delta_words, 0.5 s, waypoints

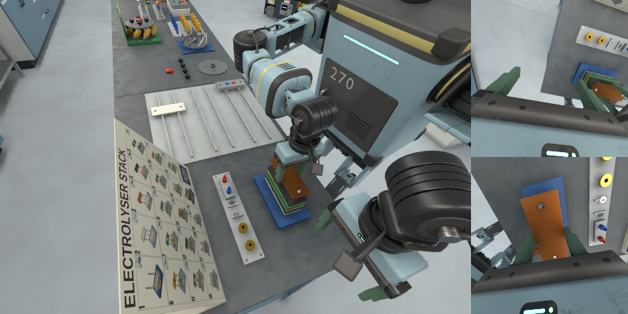R 180 492 359, 0 100 -1, -94 -1 -35, 56. L 211 393 112, 0 100 0, -36 0 93, 110. Base. Camera 619, 4 76 64, 100 -6 0

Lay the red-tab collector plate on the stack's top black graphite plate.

R down 24 open 15 L right 0 B500500500
